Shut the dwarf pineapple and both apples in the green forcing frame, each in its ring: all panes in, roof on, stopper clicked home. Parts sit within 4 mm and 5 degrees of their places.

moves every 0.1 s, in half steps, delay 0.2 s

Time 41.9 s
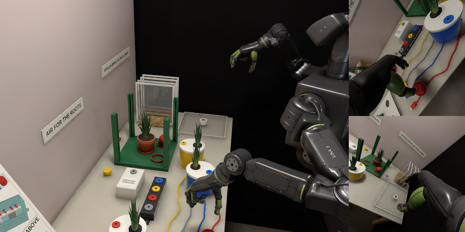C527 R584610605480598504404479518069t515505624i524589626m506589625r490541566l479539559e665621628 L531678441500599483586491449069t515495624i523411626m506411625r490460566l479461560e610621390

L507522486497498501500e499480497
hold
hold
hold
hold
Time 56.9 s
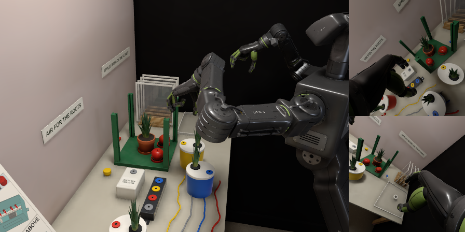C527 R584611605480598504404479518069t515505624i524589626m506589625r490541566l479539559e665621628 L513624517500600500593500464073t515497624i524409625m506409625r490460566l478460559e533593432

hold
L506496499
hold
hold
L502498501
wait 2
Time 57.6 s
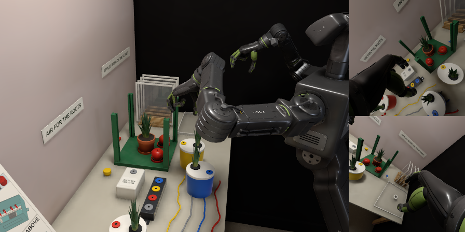C527 R584611605480598504404479518069t515505624i524589626m506589625r490541566l479539559e665621628 L513624517500600500593500464073t515497624i524409625m506409625r490460566l478460559e533593432

B501502503
B505508513
B509516528
B514525542
B517532553
B520538562
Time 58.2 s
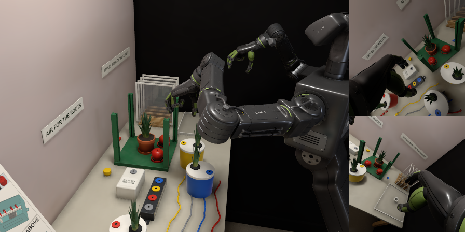C527 R578611603479598503403479514069t515505624i524589626m506589625r490541566l479539559e656621627 L511624511499600499595501468073t515497624i524409625m506409625r490460566l478460559e532593427

B522541569
B523543572
B522543572
B521541569
B519537563
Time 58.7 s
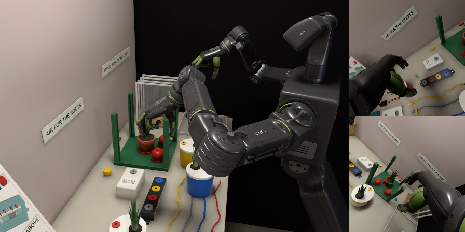C527 R533611573480598498403480491069t515505624i524589626m506589625r490541566l479539559e605621616 L490625468500600500600500491073t515497624i524409625m506409625r490460566l478460559e532593392

B517532554
B514525542
B510517529
L506496509 B505509515
hold
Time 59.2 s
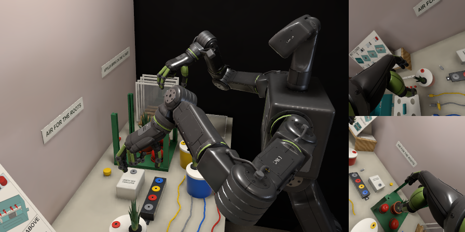C527 R501611536481598494407480469069t515505624i524589626m506589625r490541566l479539559e561621595 L482625424500600500599500513073t515497624i524409625m506409625r490460566l478460559e540593361

hold
hold
hold
hold
hold
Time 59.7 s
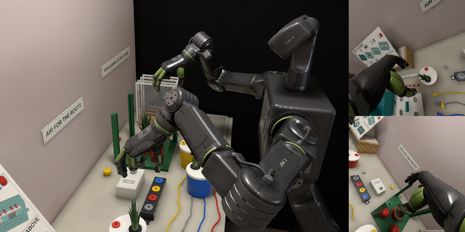C527 R499611533480598493408479467069t515505624i524589626m506589625r490541566l479539559e557621592 L482624421500600499599500516073t515497624i524409625m506409625r490460566l478460559e541593357

hold
hold
hold
R504498505
R502498518501506498500
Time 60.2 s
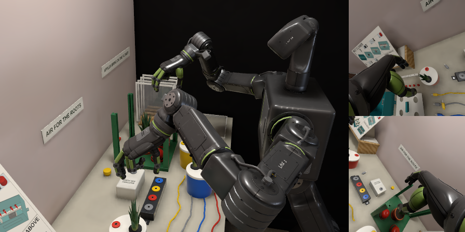C527 R498611532481598493408480467069t515505624i524589626m506589625r490541566l479539559e556621592 L482625420500600500599500516073t515497624i524409625m506409625r490460566l478460559e541593357

R501500539502514494500
R497506563503520492500
R493516579504526493500
R489528586504530493500
R483538587505534496500
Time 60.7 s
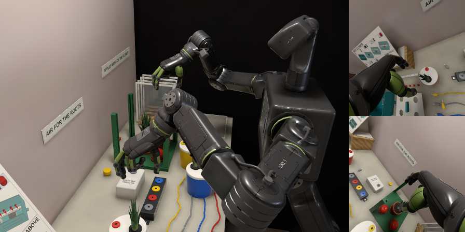C527 R498611540484599496405483475069t515505624i524589626m506589625r490541566l479539559e560620595 L482624420500600500599500516073t515497624i524409625m506409625r490460566l478460559e541593357

R480546580505536496500
R479550575504534493500
R479556568502534489500
R481562562502534489500
R482568556503532488500
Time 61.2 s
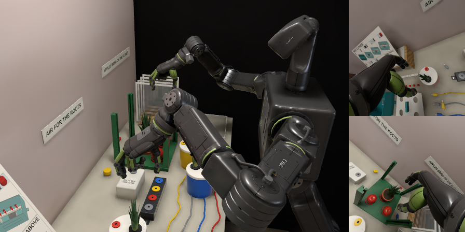C527 R493622563489599504401489505069t515505624i524589626m506589625r490541566l479539559e569623600 L482624420500600500599500516073t515497624i524409625m506409625r490460566l478460559e541593357

R484574549502532487500
R490580541501534488500
R496586531502534489500
R504588519505532489500
R512588511505532489500
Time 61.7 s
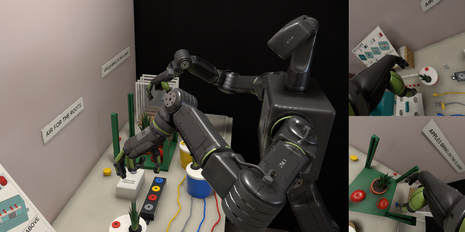C527 R488642578503600506407501536069t515505624i524589626m506589625r490541566l479539559e570628599 L482624420500600500599500516073t515497624i524409625m506409625r490460566l478460559e541593357

R521586502502534489500
R524582497503532492500
R522568495502526494500e504524491
R521552494501518496500
R511526498501510498500
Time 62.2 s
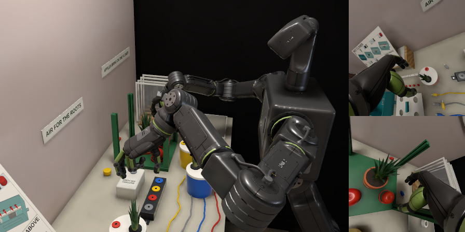C527 R491666581515599506423508563069t515505624i524589626m506589625r490541566l479539559e571637595 L482624420500600500599500516073t515497624i524409625m506409625r490460566l478460559e541593357

hold
hold
hold
hold
R501516496501506498500
R500536493501510496500
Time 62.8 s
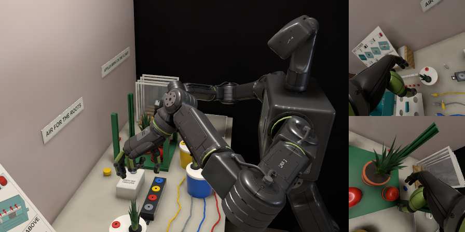C527 R494674580517598505429509570069t515505624i524589626m506589625r490541566l479539559e571640594 L482624420500600500599500516073t515497624i524409625m506409625r490460566l478460559e541593357

R499550490499510497500
R500556493501508498500
R502554497
R504546501500502500500
R504536501
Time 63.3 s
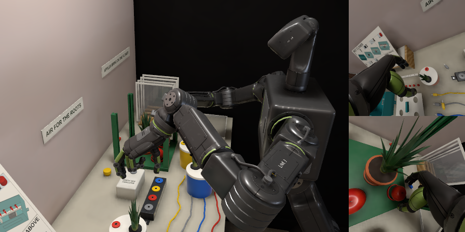C527 R493686578520598504435510575069t515505624i524589626m506589625r490541566l479539559e570644591 L482624420500600500599500516073t515497624i524409625m506409625r490460566l478460559e541593357

R503528502
R502514501
hold
hold
Rt500505500i500497500m500495500
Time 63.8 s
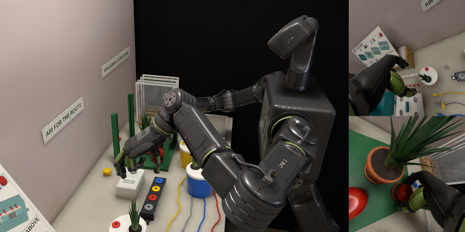C527 R494693578520598504435511575069t515505624i524589626m506589625r490541566l479539559e571648589 L482624420500600500599500516073t515497624i524409625m506409625r490460566l478460559e541593357

R503498499
Ri500496500m500495500
Rt500504500i500496500m500495500
Rt500504500i500496500m500495500
Rt500504500i500496500m500495500
Rt500504500i500496500m500495500
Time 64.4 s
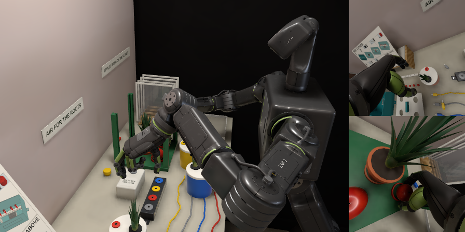C527 R494693578520598504435510575058t515511624i524584626m506583625r490541566l479539559e571648589 L482624420500600500599500516073t515497624i524409625m506409625r490460566l478460559e541593357

Rt500504500i500495500m500495500
Rt500499500i500495500m500500499
Ri500495500
Rt500501500i500499500m500499500
Rt500508499i499498499m500495499
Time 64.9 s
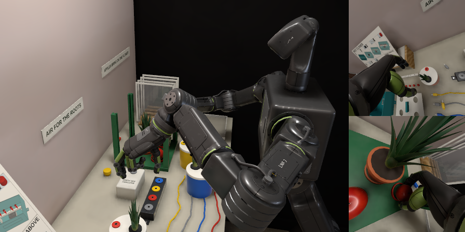C527 R494693578520598504435510575052t515512625i524578626m506579625r490541566l479539559e571648589 L482624420500600500599500516073t515497624i524409625m506409625r490460566l478460559e541593357

Rt501514499i499495499m500493499r500500497l501500498
Rt501516498i499493499m500492498
Rr500500497l501501497
Rt500515498i499492499m500492499r500500497l501500497
hold
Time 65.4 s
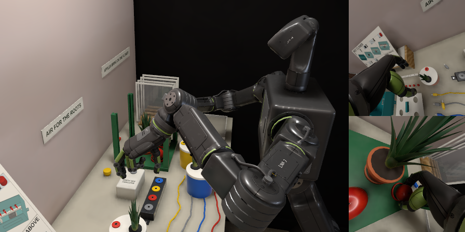C527 R494693578520598504435510575049t516514624i524577625m506578625r490540563l479539557e571648589 L482624420500600500599500516073t515497624i524409625m506409625r490460566l478460559e541593357

Rr500500497l500500498
hold
R500496500m500492498r500501497l500500498
R498490499
R497490498r500501498l500501498
R494494498
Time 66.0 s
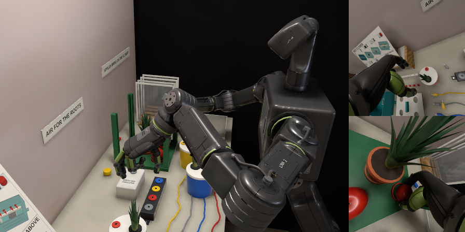C527 R494693578520598504435510575048t515514624i524577625m506578625r490541559l479539554e571648589 L482624420500600500599500516073t515497624i524409625m506409625r490460566l478460559e541593357

R496500499r499501498
R498506499
R501506498r499501499l500501499
R503502499
hold
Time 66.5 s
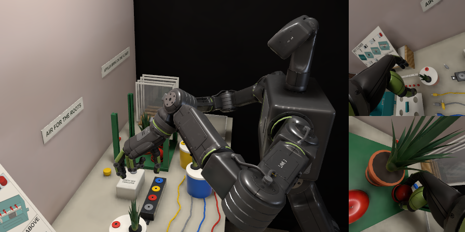C527 R492693578520598504435511575048t515514624i524577625m506578625r490542557l479540552e570648588 L482624420500600500599500516073t515497624i524409625m506409625r490460566l478460559e541593357

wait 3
Rt500508499i500496499m500496499
Rt500501500i500500501m500499500
Rt500498500i500502500m500502500
Rt500496500i500504500m500504500
Rt500491500i500511499m500510500r500499502l500499501
Rm500509500r501497503l500499504
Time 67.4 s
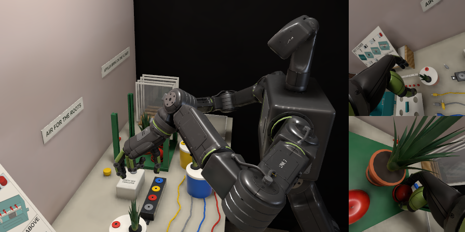C527 R492693578520598504435510575051t515512624i524578626m506579625r490542556l478541551e570648588 L482624420500600500599500516073t515497624i524409625m506409625r490460566l478460559e541593357

Rt500496500i500506500m500506500r500499506l500499503
Rr500499504l501499505
Rt500499500i500501500m500502500r500500503l501499504
Rr500500502l501499504
Rr500500502
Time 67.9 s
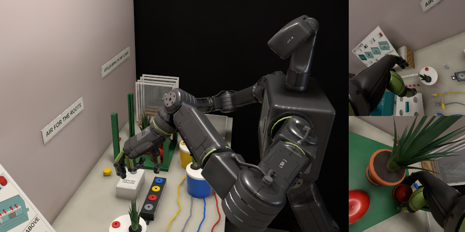C527 R492693578520598504435510575068t515505624i524588625m506588625r490540561l478540555e570648588 L482624420500600500599500516073t515497624i524409625m506409625r490460566l478460559e541593357

Ri500501500r500500502l500500502
Rr500500502
Rr500500502
hold
R502486501
R502468501
R499448504502502501500e490478508
